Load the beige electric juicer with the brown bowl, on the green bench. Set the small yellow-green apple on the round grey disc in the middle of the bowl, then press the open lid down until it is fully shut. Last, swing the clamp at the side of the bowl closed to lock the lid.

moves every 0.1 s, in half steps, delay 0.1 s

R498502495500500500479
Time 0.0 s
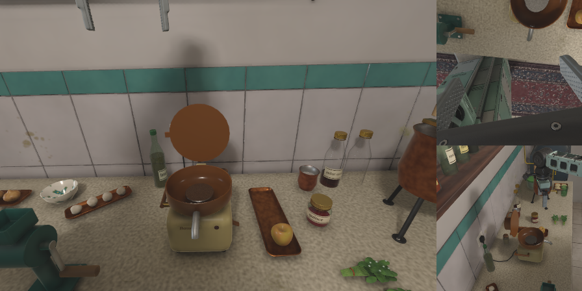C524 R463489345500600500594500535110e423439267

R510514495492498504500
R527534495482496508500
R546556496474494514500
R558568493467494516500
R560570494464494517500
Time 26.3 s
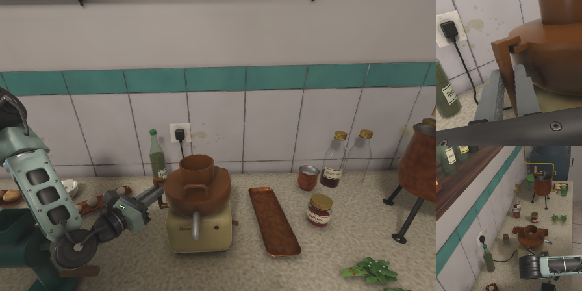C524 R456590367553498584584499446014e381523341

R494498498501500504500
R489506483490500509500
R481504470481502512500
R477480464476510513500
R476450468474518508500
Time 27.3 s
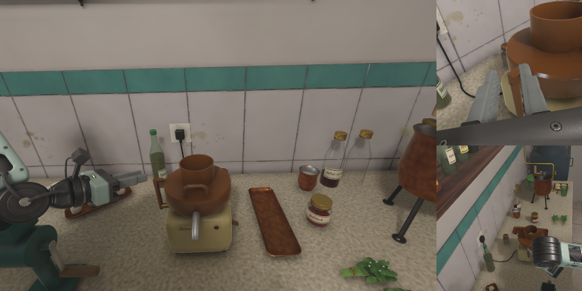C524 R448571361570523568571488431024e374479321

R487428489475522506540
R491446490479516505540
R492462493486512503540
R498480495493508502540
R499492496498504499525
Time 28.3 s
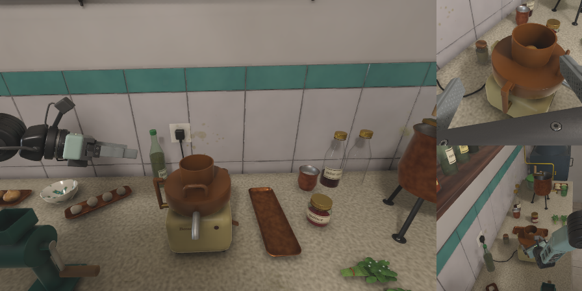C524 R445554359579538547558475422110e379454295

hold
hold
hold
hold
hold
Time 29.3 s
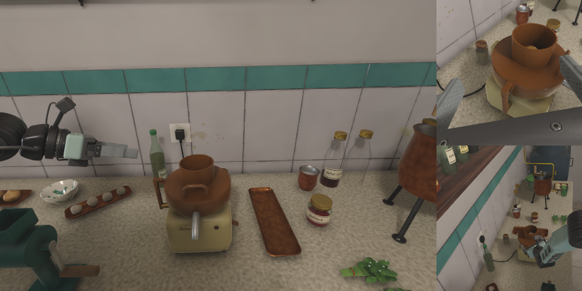C524 R445554359579538547558475422110e379454295

done
